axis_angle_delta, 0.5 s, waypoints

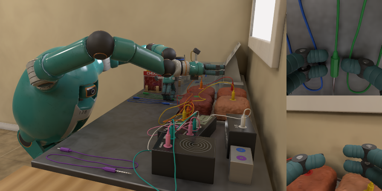R 771 52 196, 90 44 -4, 44 -90 4, 22, tips 0 -20 129, 12 19 131, -12 19 131. L 521 186 1, 6 -6 -100, 14 99 -5, 16, tips 0 17 129, 12 -16 131, -12 -16 131. Base. Camera 803 -980 346, -34 91 -26, 94 34 -1

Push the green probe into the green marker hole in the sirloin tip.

right position: 0.0 0.0 0.0; rotation: -0.29 0.62 -0.73 0.8; gripper: 2.2; thumb: 0.0 -0.1 0.0; index: 0.0 0.0 0.0; middle: 0.0 0.0 0.0
left position: 0.0 0.0 -0.1; rotation: -0.93 -0.12 -0.35 0.4; gripper: 0.3; thumb: 0.0 -0.3 0.0; index: 0.0 0.9 0.0; middle: 0.0 0.7 0.0
base: 0.0 0.0 0.0
